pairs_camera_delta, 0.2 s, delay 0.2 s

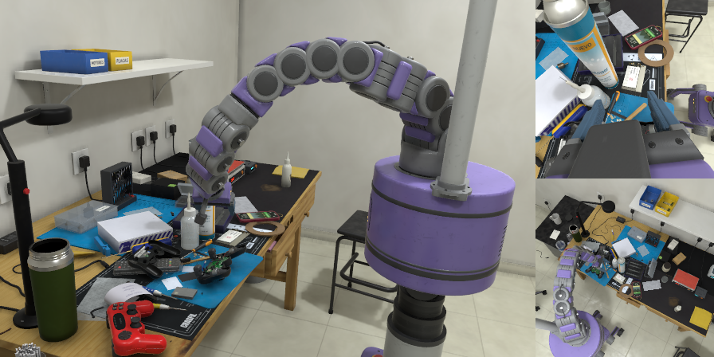R -143 85 1294, 1 46 89, 100 5 -3, 77. Base. Camera 633, 5 -95 -31

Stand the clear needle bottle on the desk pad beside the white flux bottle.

position x=-73 y=+15 z=-10 rotation rx=+0.4 ry=+0.7 rz=+0.6 | base forward=+0 left=+0 turn_left=+0.0
